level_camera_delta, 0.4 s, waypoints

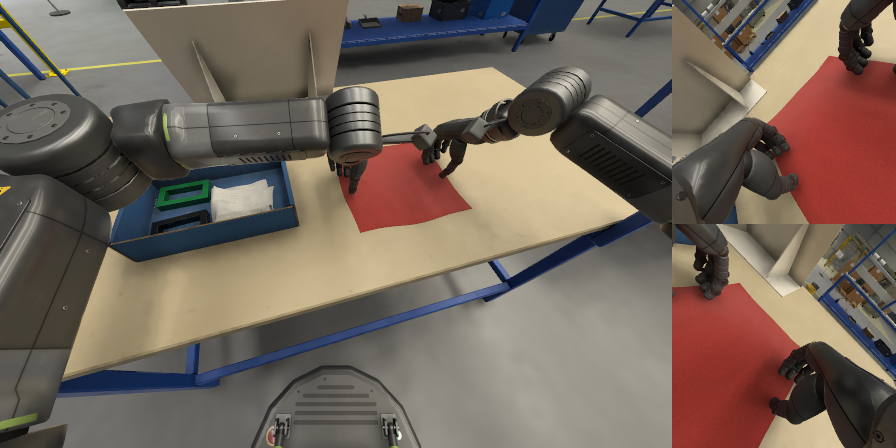R 235 354 414, -1 100 2, -45 -3 89, 35, tips 15 22 124, 21 72 125, 4 72 125, -12 72 121, -27 74 109. L 35 353 366, -1 100 2, 0 2 -100, 35, tips 14 -22 125, 21 -72 126, 4 -72 125, -12 -72 122, -28 -74 109. Base. Head 0 39. Camera 372, 0 82 57, 100 0 0

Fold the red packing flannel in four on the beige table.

R500504500500500500501t500500500i500500500m500500500r500500500l500500500 L500503501500500500501t500500500i500501500m500500500r500500500l500500500 B500500500
